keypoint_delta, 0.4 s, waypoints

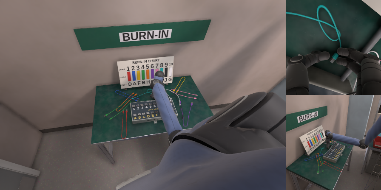R 136 949 770, 2 100 2, 83 -3 56, 18, tips 0 -21 158, 15 19 160, -15 19 160. Base. Head -35 50. Camera 952, 0 77 64, 100 0 0

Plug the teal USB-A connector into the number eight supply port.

R500498501496500496504500500t500500500i500500501m500500500 B500500500 E501500
